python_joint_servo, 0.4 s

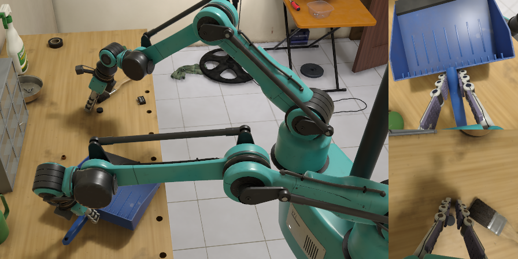R joints 49 55 129 6 65 -13, 544 -734 902, 34 -26 -90, -61 -80 0, 13. L joints -25 75 99 21 97 72, 658 -218 943, -26 -27 -93, -71 70 0, 20. Torso joints 193. Camera 705 594 1933, -29 -69 -66, -93 38 2
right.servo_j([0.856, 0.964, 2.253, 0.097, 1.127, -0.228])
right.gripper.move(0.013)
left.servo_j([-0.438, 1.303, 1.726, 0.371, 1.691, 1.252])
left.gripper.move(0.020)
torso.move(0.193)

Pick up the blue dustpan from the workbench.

right.servo_j([0.856, 0.964, 2.253, 0.097, 1.127, -0.227])
left.servo_j([-0.434, 1.307, 1.718, 0.384, 1.698, 1.250])
left.gripper.move(0.000)
